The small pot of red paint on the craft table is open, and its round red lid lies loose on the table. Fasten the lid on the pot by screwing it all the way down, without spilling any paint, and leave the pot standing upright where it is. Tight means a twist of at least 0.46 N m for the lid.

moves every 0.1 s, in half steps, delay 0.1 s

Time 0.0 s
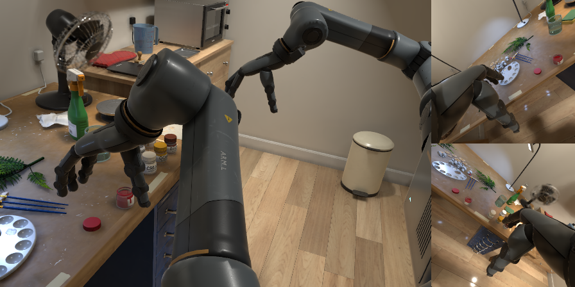C527 R530579471500600499406500533096t517487622i529606624m506607625r482607621e638548485 L468584372499600499594500467096t517513622i529394623m506393625r482393621e515567281

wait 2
Lr501511502
Lr504542495
Lr505563468
Lr504551450
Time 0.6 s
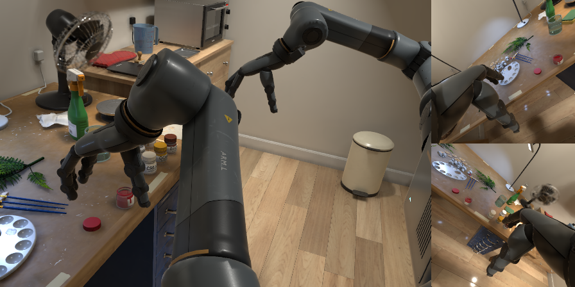C527 R530579471500600499406500533096t517487622i529606624m506607625r482607621e638548485 L468584372499600500594500467096t517513622i529394623m506393625r485423620e515567281

Lr501524457
hold
Lr500501493
Lr500499495
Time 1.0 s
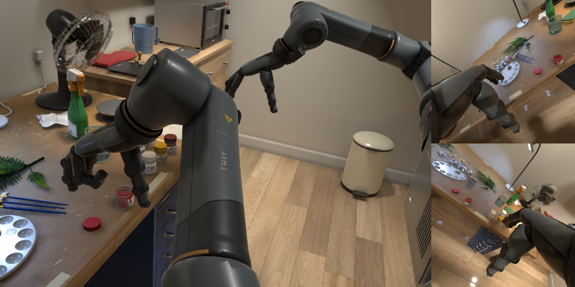C527 R530579471500600499406500533096t517487622i529606624m506607625r482607621e638548485 L468584372499600500594501467096t517513622i529394623m506393625r487461571e515567281

R491504494500498500500t500506502i499494501m500494500r501494500 L502504502502498500500t500494502i499506501m500506500
R479510485t500511502i499489501m500488500r501488500e487458495 L503508507506496501500t500489502i499511501m500512500
R473512482500498500500t500512501i499489501m500488500r501488500e480458496 L502514509510494500500t500488501i499511501m500512500
R469512481t500512500i499488500m500488500r501489500 L502516509512492500500t500489500i499511500m500512500
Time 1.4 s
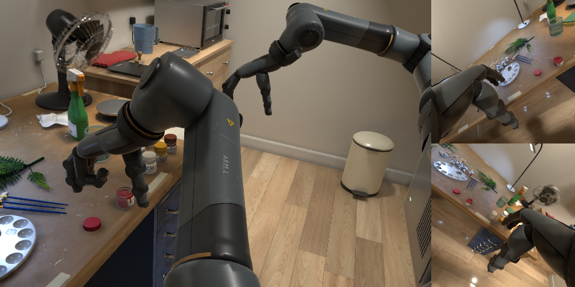C527 R527581469500600499405500532086t517495624i528597625m506598625r483598621e636543485 L468585373499600503595502469086t517505624i528403625m506402625r487460567e515568281

R451520471500496502500t500510500i499488500m500488500r501488500 L505524515516488503500t500498500i500501500m500501500r500500499
R427532458500492502500t500511500i499489500m500488500r501488500 L509534524524484503500t500487501i499507500m500507500r500500498
R411540447500490500500t500505500i500499500m500499500r501494500 L508544530528482504500t500496500i500503500m500504500r500500499
R405542437502490500500t500515499i500495500m500498500r500496500 L508546530530480504500t500490500i500504500m500505500
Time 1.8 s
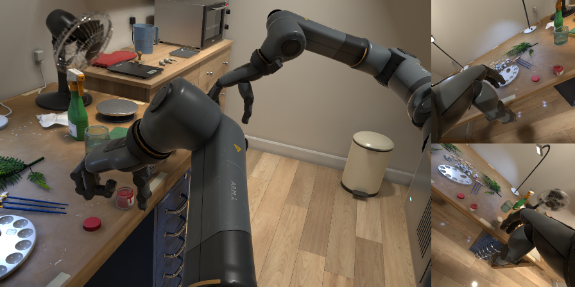C527 R515586462500600499404500528058t517509624i527583625m506584625r484583621e622554489 L469591378496598517598508479067t517494624i527411625m506410625r487460566e517574280

R402542433502490500500t500502500i500497500m500496500r500497500 L510548529534478505500t500504499m500501500r500500501
R401542435500490502500t500502500m500495500 L514548531534478505500t500503500
R402544439500490502500t500504500i500497500m500498500r500499500 L513548533534478505500
R402544441502492502500t500499500i500499500m500499500 L512548533534478505500t500501500
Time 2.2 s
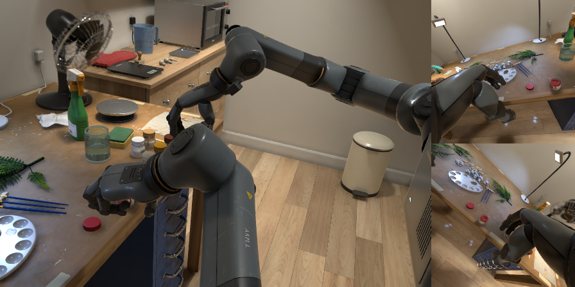C527 R493596447501600499402501520050t517514624i527581625m506581625r484580621e596567486 L471601385488591539599514498065t517494624i527413625m506412625r487460567e521585281

R400544438502492502500m500499500 L512550533532478505500i500499500
R400544438500490502500t500497500 L512552533532478505500e528558520
R402546441500488502500 L512550533534478505500
R402546441499488504500 L513550535534478505500
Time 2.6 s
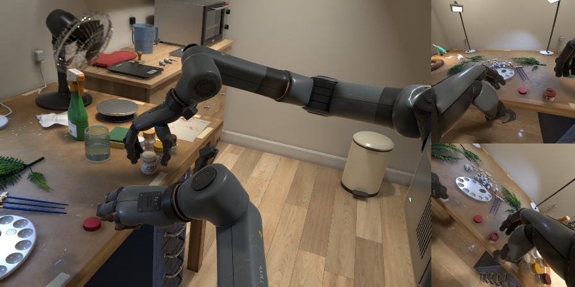C527 R471605433501600500401501513050t517514624i527580625m506580625r484580621e574572474 L473612393477578557597515519066t517495624i527412625m506412625r487460567e527599284

R404552441499490504500 L513550535534478505500
R409564446500492502500 L513550535534478505500
R429572457500494502500 L512546531532480505500e536544534
R454576474499496504500 L511538527526482503500
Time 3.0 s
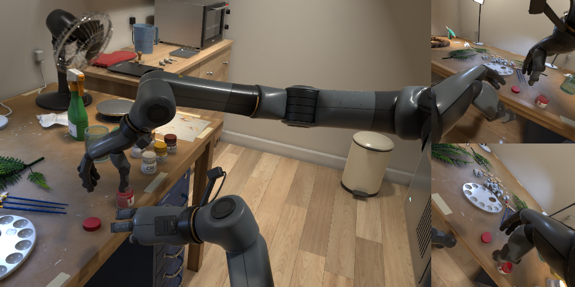C527 R451618420502600500400502505050t517514624i527580625m506580625r484580621e558574456 L476622402464561570592511538066t517495624i527412625m506412625r487460567e536612291

R474568488499496504500 L508530522520486504500
R486554497 L507522518514490503500
R492534500 L504512509508496502500
L502504502504498501500
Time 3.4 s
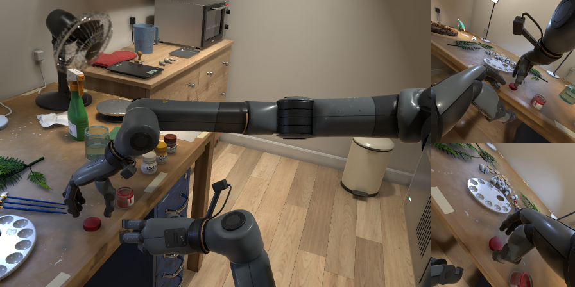C527 R445630417500600501400500502050t517514624i527580625m506580625r484580621e553577446 L477628406456551574588508547066t517495624i527412625m506412625r487460567e541618297

hold
hold
hold
R500510502 L500500500
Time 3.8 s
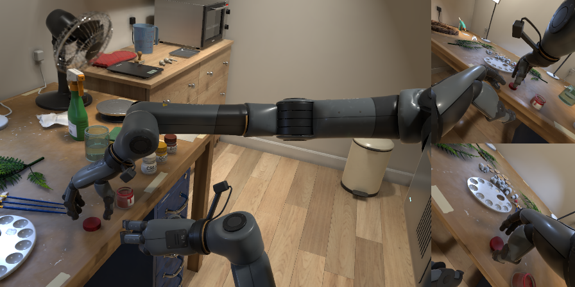C527 R445631417500600500400500503050t517514624i527580625m506580625r484580621e553578446 L477628406455550574587507548066t517495624i527412625m506412625r487460567e542619298

R500520502
R500526502e500518490
R500528500
R500522500
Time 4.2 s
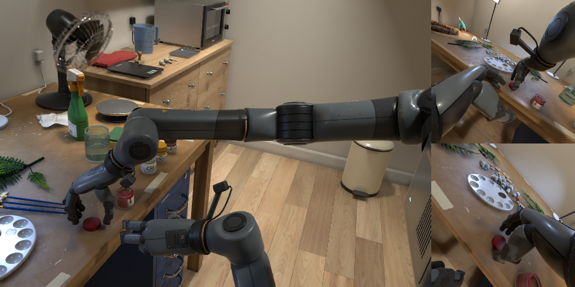C527 R445636418500600500400500503050t517514624i527580625m506580625r484580621e553580445 L477628406455550574587507548066t517495624i527412625m506412625r487460567e542619298

R500514500
hold
Ri500501500
hold
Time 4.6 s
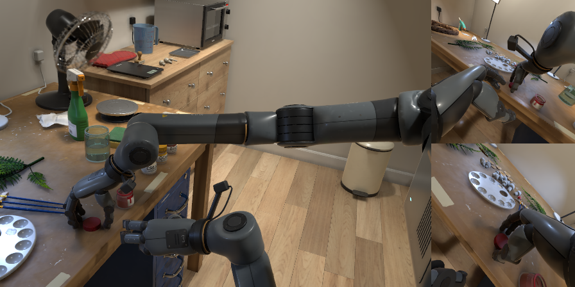C527 R445638418500600500400500503050t517514624i527579625m506580625r484580621e553581444 L477628406455550574587507548066t517495624i527412625m506412625r487460567e542619298

hold
R502502500t500506500i499494500m500494500r501494500
R502498498t500511500i499489500m500489500r501489500
Rt500512500i499488500m500488500r501488500
Rt500511500i499489500m500488500r501488500
Rt500498500i500497500m500500499r501494500
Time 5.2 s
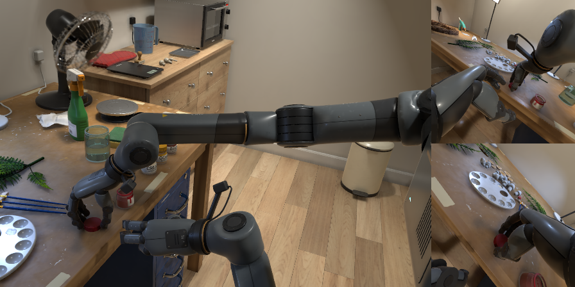C527 R445638417500600500400500503032t517521624i526570625m506571625r485569621e554581444 L477628406455550574587507548066t517495624i527412625m506412625r487460567e542619298

R500498500t501512497i500494498m500496498r500496500
R500494500t502525493i499489496m500494497
R500486500t502527492i499488496m500492498
R500468500t502522494i499489497
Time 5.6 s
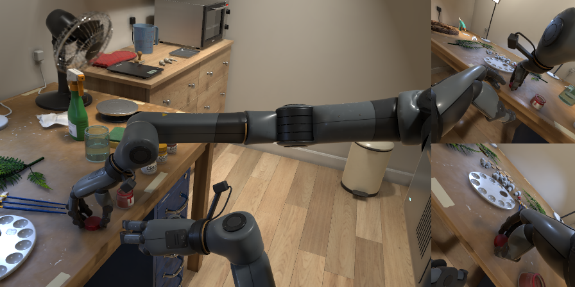C527 R445637417500600500400500503030t516523623i525568625m506571625r486564621e554581444 L477628406455550574587507548066t517495624i527412625m506412625r487460567e542619298

R502454502t503523494i499487497m500490497r500499500
R504442509m500489497
R511438517 L499500504
R522452533506498499500 L487504522
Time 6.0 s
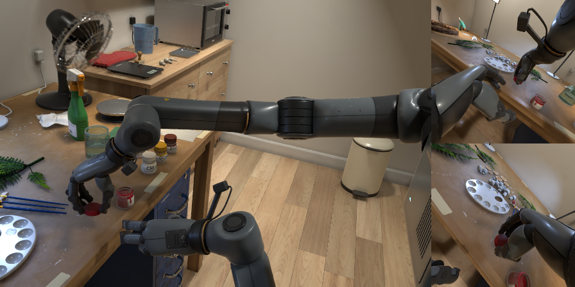C527 R446626419500600500400500503029t516524623i525567625m506571625r486563621e554578447 L477628406455550574587507548066t517495624i527412625m506412625r487460567e542619298

R533474548515496499500 L477510544
R537492557516494499500t504526492i499486495m500489496 L464518566e476492565
R537498557515494499500t504529491i499484495m500488496 L455524580e471486580
R533500550513496499500t505532489i499482494m500487495 L458520575e478484577
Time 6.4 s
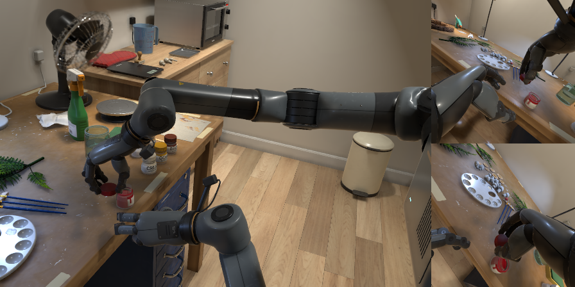C527 R453621429499599510400499499029t516523623i525567625m506571625r486563621e559575457 L470631417455550574587507548066t517495624i527412625m506412625r487460567e539618307

R526502540511498498500 L467516561
R521500529506498499500t505529490i499485495m500488496 L477512544
R514500519504498499500t504522494i499488497m500490497 L484508529
R506498509 L491504514
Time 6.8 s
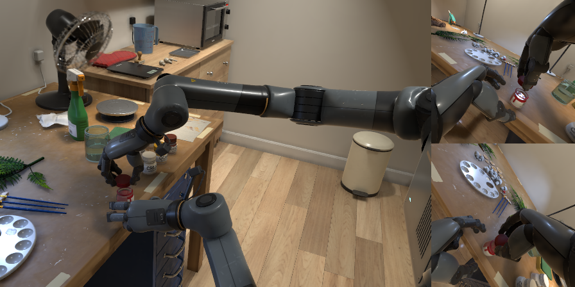C527 R458621438499599517400500497029t517524623i525567625m506571625r486563621e565575464 L464635430455550574587507548066t517495624i527412625m506412625r487460567e535615322

hold
hold
hold
R500510498 L499500504t500499500i500502500m500503500
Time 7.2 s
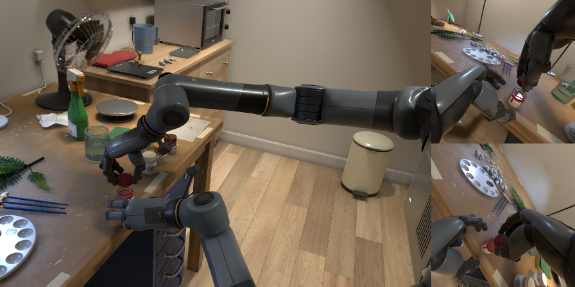C527 R459621438500598517400500497029t517524623i525568625m506571625r486563621e565575465 L463635431455550574587507548066t517495624i527412625m506412625r487460567e535614324

R501520496 L496500509t500497500i500504500m500505500
R501518496 L493502515m500505500
R500510500 L492502517t500496500i500504500
R499506506 L492500519t500497500i500503500
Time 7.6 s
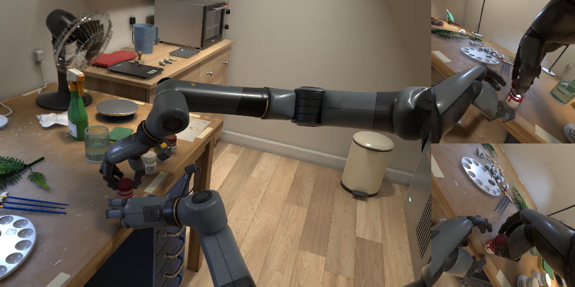C527 R459624438500599517400500497029t517524623i525568625m506571625r486563621e565576465 L461636433455550574587507548059t517492624i527415625m506417625r487460567e535614326

R500502508 L492500517t500497500
R500502508490500500500 L492502519t500496500i500502500m500503500
R500502508480500500500e512522502 L492502519t500499500i500501500m500501500
R501506506478500499500e512526500 L493502515t500497500i500502500m500501500
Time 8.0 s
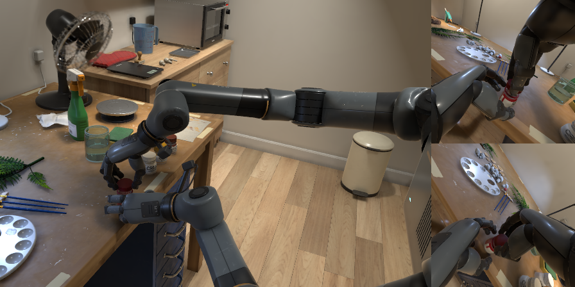C527 R458625439500599512400500497029t517524623i525568625m506571625r486563621e566577465 L460636437455550574587507548053t517488624i527418625m506419625r487460567e535612331

R499510504480500500500 L495500513t500501500i500499500m500499500
R500512502488500500500t502524493i499486496 L494500507i500499500
R502514500t502527491i499485495m500489496 L497500505t500501500m500499500
Rt502530490i499483495m500488497
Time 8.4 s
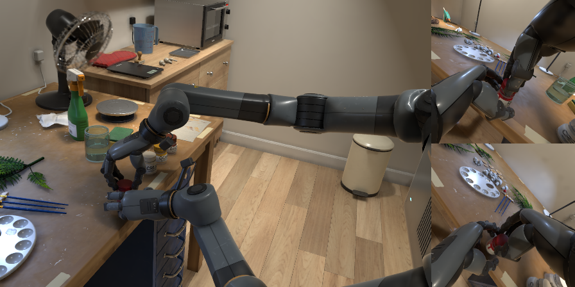C527 R458625440499600500400499497029t517524623i525567625m506571625r486563621e568581465 L459636440455550574587507548054t517488624i527418625m506419625r487460567e535610334

Rt503532489i499483494m500488496
hold
hold
hold
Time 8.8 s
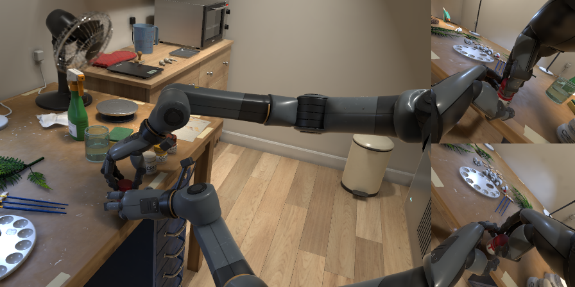C527 R458626439499600500400499497028t516523623i525566624m506570624r486563621e568581465 L459636440455550574587507548054t517488624i527418625m506418625r487460567e535610335

L498502500
L496502499
hold
hold
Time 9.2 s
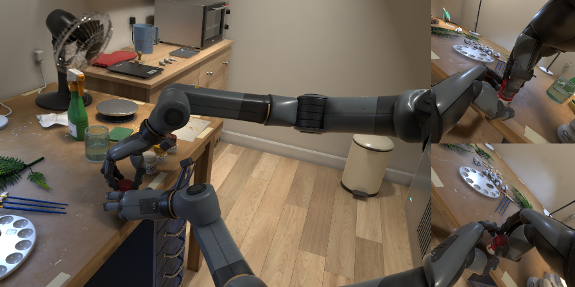C527 R458626439499600500400499497028t516523624i525566624m506570624r486563621e568581465 L458636440455550574587507548054t517488624i527418625m506418625r487460567e535610335

hold
R504502501494500511500
R508494502489500522500
R506492501492500521500
R502494500495500513500t506529490i499486496m500488497 L500500500
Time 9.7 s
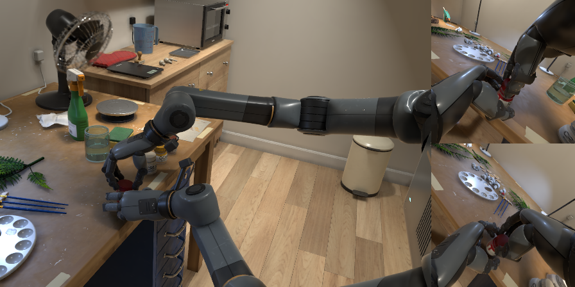C527 R459625439491599496400491498028t515523623i525566624m506571624r486563621e572583468 L458636440455550574587507548054t517488624i527418625m506418625r487460567e535610335

R498498498t505526492i499488497m500489497 L498500498
R496500497t505523493i499489497m500490497
R495502497504500491500t503522494
R495504497508500483500 L500500498
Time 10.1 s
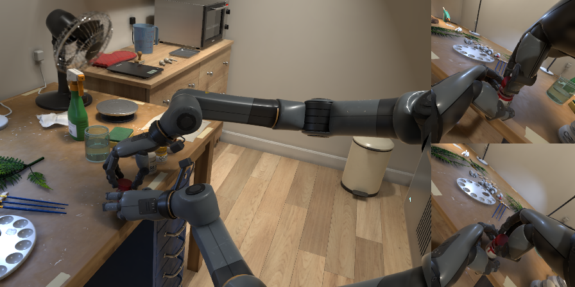C527 R458624439485599494401485498029t517524623i525567625m506571625r486563621e574585469 L458636440455550574587507548054t517488624i527418625m506418625r487460567e534610335

R495506497508500481500t503524493i499487496m500489497 L498500498
R496510497508500481500t503522494m500490497
R498510498504500489500
R500506500i499488497
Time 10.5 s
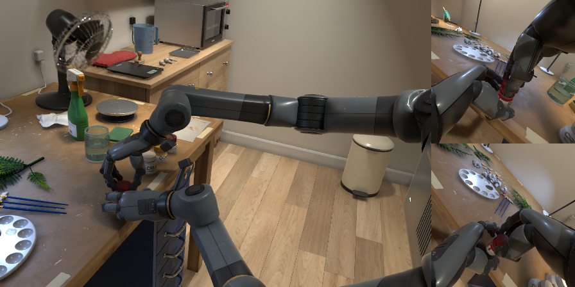C527 R458626439498600500400498497029t517524623i525567625m506571625r486563621e568581465 L458636439455550574587507548054t517488624i527418625m506418625r487460567e534610335

R502506502
Rt503525492i499486496m500489497
Rt503528491i499484495m500488496
Rt503531489i499482494m500487496
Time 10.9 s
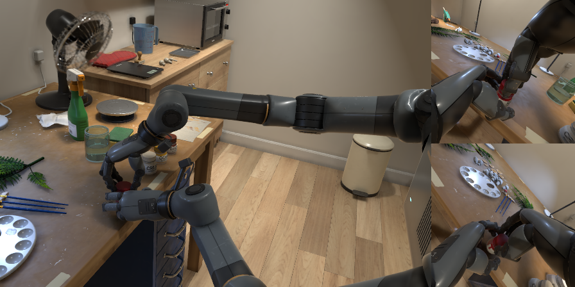C527 R458626439500600500400500497029t517524623i525568625m506571625r486563621e567581465 L458636440455550574587507548054t517488624i527418625m506418625r487460567e534610335

hold
hold
hold
L500498500
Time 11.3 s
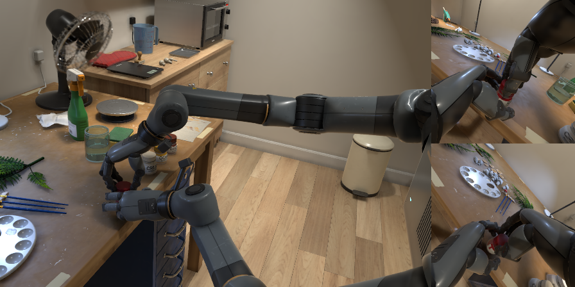C527 R458626439500600500400500497028t517525623i525567625m506571625r486563621e567581465 L458636440455550574587507548054t517488624i527418625m506418625r487460567e534610335

hold
L500500500
hold
hold
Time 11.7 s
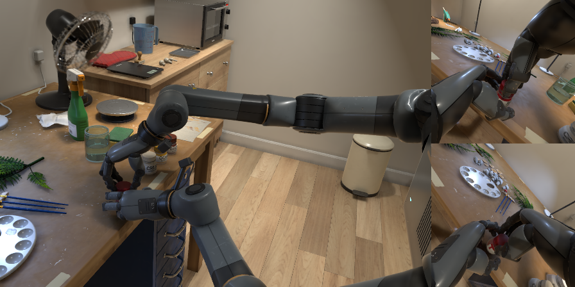C527 R458626439500600500400500497028t517525623i525567625m506571625r486563621e567581465 L458636440455550574587507548054t517488624i527418625m506418625r487460567e534610335

R500510500500504500500 L500502498t500495500i500505500m500505500
R500516500500508500500
R500516502500522500500 L500500498i500505500m500505500
R499514504500542498500 Lt500496500i500502500m500501500
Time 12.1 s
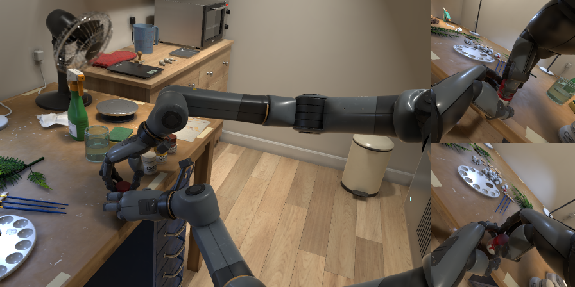C527 R458627439499600500400499500028t517525623i525567624m506571625r486563621e567581464 L458636439455550574587507548047t517485624i526421625m506422625r487460567e534610334

R499514504500568498500 Lt500496500i500500499
R497512504500588500500 Lt500496500i500499500
R497510504500596500500 Lt500496500i500499500
R499508504500598498500e445464440 L498504500t500495500
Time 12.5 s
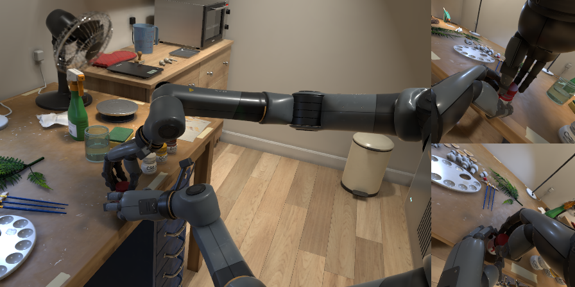C527 R457627439500600500411500545028t516525623i525567624m506572625r486563621e563578461 L458636439455550574587507548042t517481624i526422624m506422625r487460567e534610334

R499504506500598500500 Lt500495500
R499502506502594500500 L498504500t500495499i500503500m500503499
R500502502502570498500 Lt501483496i499509499m500509498r500500498
R502502500502542498500 Lt502472491i499514498m500514496r500500497
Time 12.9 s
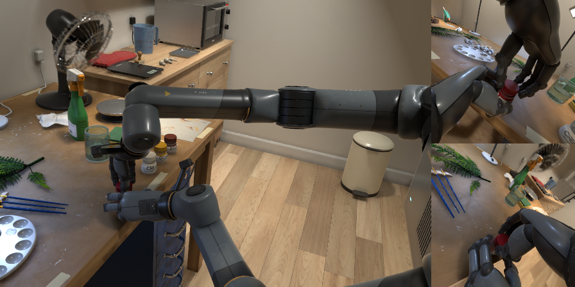C527 R456627440500600499463500593028t516525623i525567624m506572625r486563621e551571446 L458636439455550574587507548039t517478624i526422625m506423625r487460567e535610334

R502502500500528500500 Lt503469489i499515497m500515496
R502502502500526500500 Lt504468488i499516496m500516495r500500497
R502502502500526500500 L498502500m500517495r500500497
R500502500500524500500t506530490m500485495 Lr500500497
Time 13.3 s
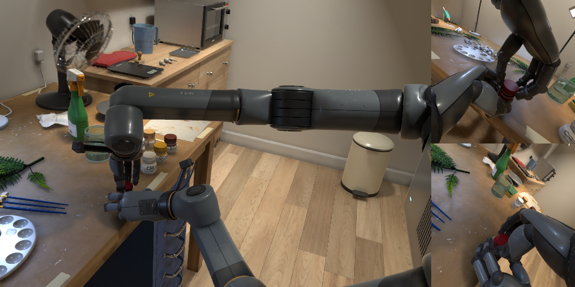C527 R456627440500600500488500599028t516525623i525567624m506572625r486563621e547567435 L458636439455550574588507548035t516476623i526425625m506424624r487460563e535610334

R493492505501526504500e484470427 Lt504468489i499515497r500500497
R500498502502522500500e488460418
R507504497 Lr500499497
R507504495500502498500
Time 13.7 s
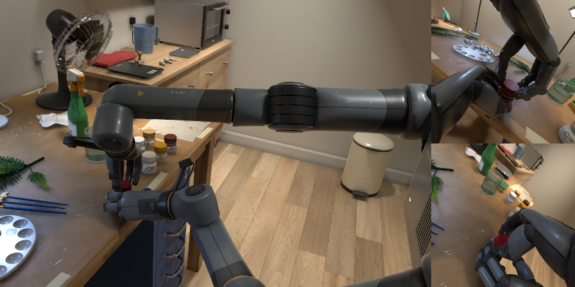C527 R456627441499600500507500600028t517524623i525567624m506571625r486563621e543561420 L458636439455550574587507548035t517476623i526425625m506425624r487460560e534610334

L500502500
Lr500499499
Rt501519495i499490497m500492497
Rt500503500i500498500m500499500
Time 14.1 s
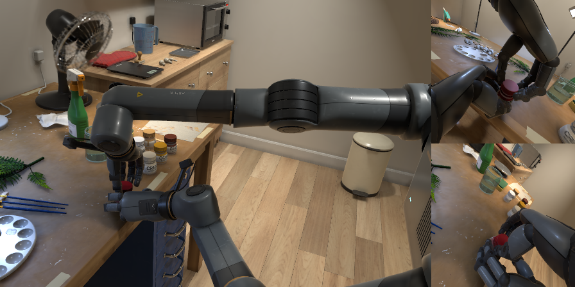C527 R456627440500600500507500600028t518524623i525567624m506571625r486563621e543560419 L458636439455550574587507548035t516476623i526425625m506424624r487459557e535611334

R497498504500498502500t500499500i500501500m500501500r500501500e501510515
R493494503500494502500t500499500i500501500m500501500r500502500e505520536
R498500502500482500500t500499500i500502500m500502500r500503500e509524567
R502502500500466500500t500499500i500502500m500502500r500503500
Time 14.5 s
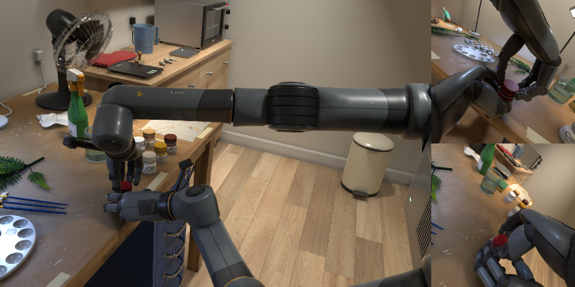C527 R456626440499600500505500600033t518521624i526569625m506572625r486563621e544563422 L458637439455550574587507548035t516476623i526425625m506424624r487458557e535610334

R508510500501456496500t500494500i501506500m500505500r499509500e524508593
R506506499498452498500m500503499r499510500e524496581
R502504498498440498500t499497500m500501499r499508500
R502502500498422498500t499500500
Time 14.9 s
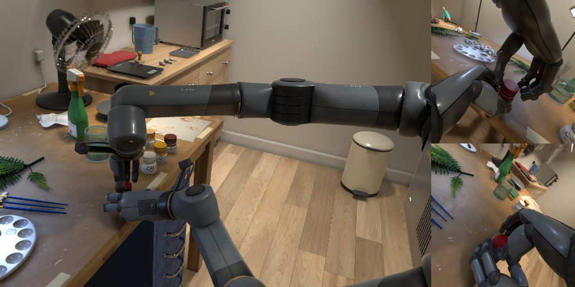C527 R456627440500600501475499597042t518517624i526574625m506577625r485572621e548565441 L458637439455550574587507548035t517476623i526425625m506424624r487458557e535610334

R504502503498412500500m500499500
R505502503498408500500t500501500
R504502501498406500500t500501500 Lt505469489r500499499
R504500501498406500500
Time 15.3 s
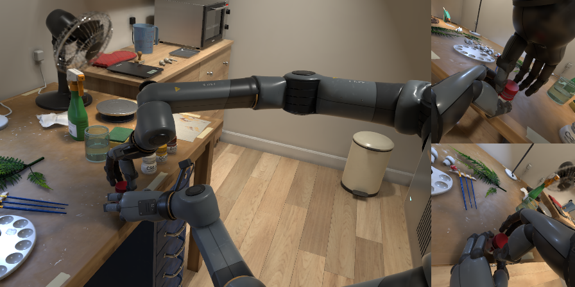C527 R457627441500600501423500563042t517517624i526575625m506576625r485575621e558565459 L458637439455550574587507548035t517476623i526425625m506424624r487458557e535610334

R502500502500428500500
R499498504500466502500
hold
R500500498498500500500
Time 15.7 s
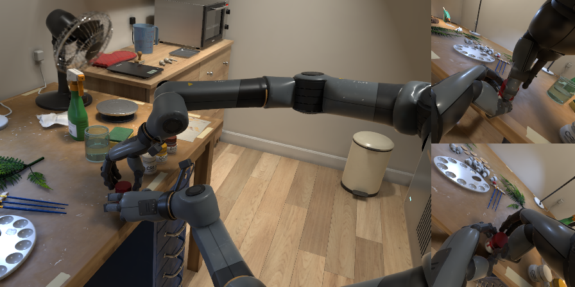C527 R457627441500600501402499518041t517518624i526575625m506576625r485575621e565568467 L458637439455550574587507548035t518476623i526425625m506425624r486457556e535610334

hold
hold
hold
R500502498t500503500i500497500m500497500r500496500
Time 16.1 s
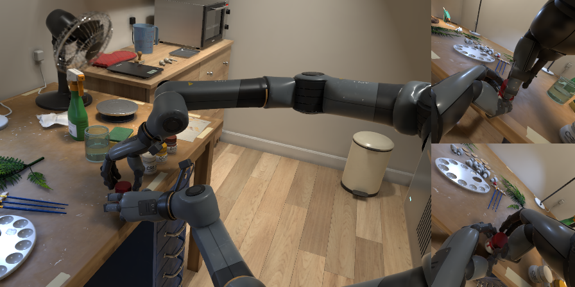C527 R457627441500600500402500518041t517518624i526575625m506576625r485575621e565568467 L458637439455550574587507548035t518476623i526425625m506425624r486457556e535610334

R500502498500502500500t500509500i499492500m500492500r501491500
R502500498500504500500t500509500i499491500m500491500
R502498498500512500500t500507498i500497499m500499499r500496500
R500500498500544500500t502518495i499491497m500498498e483494484
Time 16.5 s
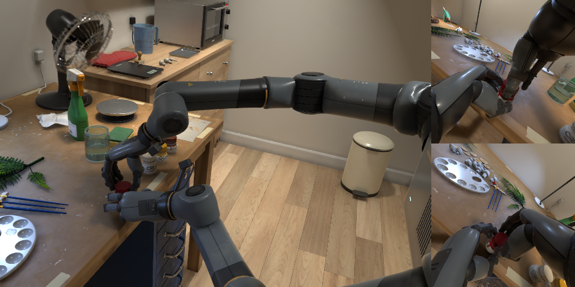C527 R458627441500600500402500519032t517522624i526571625m506570625r486568621e565568467 L458637439455550574587507548035t518476623i526425625m506425624r486457556e535610334

R500500498500576500500t503528490i499485495m500495497 Lt503469489
R498498498500592500500t503522493i499486496
R498496498502596500500t504523493i499484496m500492498
R500496500502596500500t505526491i499482495m500491497
